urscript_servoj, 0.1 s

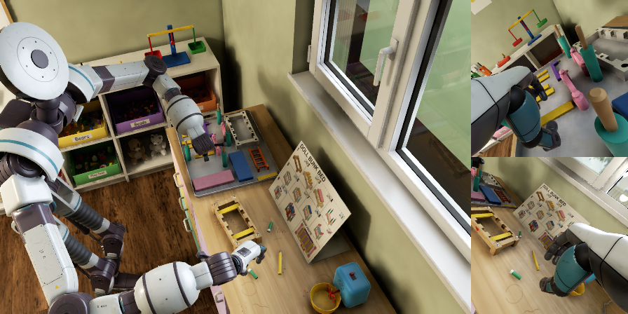R joints 62 52 -39 89 87 -57 -35, 779 -301 208, 11 14 -98, 61 77 18, 40, tips 22 27 153, 34 88 154, 9 88 154. L joints 72 57 -86 106 48 -115 164, 514 429 33, -6 16 -98, 33 -93 -17, 31, tips 24 -22 137, 24 -94 138, 9 -54 93. Torso joints 496. Base. Camera 843 -1106 1564, -8 70 -71, 100 6 -5
servoj([1.0800, 0.8998, -0.6773, 1.5522, 1.5200, -0.9952, -0.6144]) # right
rq_move(168) # right
set_thumb([0.022, 0.027, 0.153]) # right
set_index([0.034, 0.088, 0.154]) # right
set_middle([0.009, 0.088, 0.154]) # right
servoj([1.2585, 0.9896, -1.4983, 1.8577, 0.8387, -2.0070, 2.8547]) # left
rq_move(188) # left
set_thumb([0.024, -0.022, 0.137]) # left
set_index([0.024, -0.094, 0.138]) # left
set_middle([0.009, -0.054, 0.093]) # left
set_torso([0.496])
set_base([0.000, 0.000, 0.0000])

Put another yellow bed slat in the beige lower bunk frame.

rq_move(169) # right
set_thumb([0.021, 0.027, 0.153]) # right
servoj([1.2571, 0.9883, -1.4977, 1.8585, 0.8383, -2.0078, 2.8565]) # left
rq_move(215) # left
set_thumb([0.024, -0.032, 0.133]) # left
set_index([0.025, -0.084, 0.135]) # left
set_base([0.000, 0.000, -0.0001])
